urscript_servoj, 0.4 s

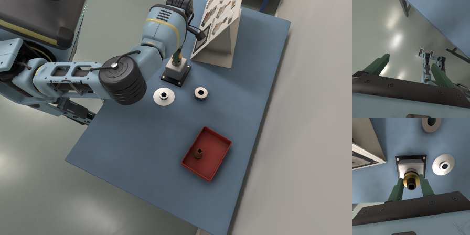R joints 134 15 -95 86 104 -89 82, 522 -31 971, -1 0 -100, -20 -98 0, 40. L joints 51 114 8 129 126 -97 39, 301 384 1082, 0 0 -100, 0 -100 0, 110. Torso joints 365. Base. Camera 526 -622 1616, 0 44 -90, 100 3 2
servoj([2.3473, 0.2650, -1.6649, 1.5009, 1.8208, -1.5619, 1.4245]) # right
rq_move(162) # right
servoj([0.8893, 1.9875, 0.1337, 2.2579, 2.2055, -1.6921, 0.6775]) # left
rq_move(0) # left
set_torso([0.365])
set_base([0.000, 0.000, 0.0000])

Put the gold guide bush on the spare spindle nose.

servoj([2.3373, 0.2660, -1.6767, 1.5087, 1.8110, -1.5451, 1.4281]) # right
rq_move(180) # right
servoj([0.8907, 1.9880, 0.1341, 2.2574, 2.2064, -1.6931, 0.6771]) # left
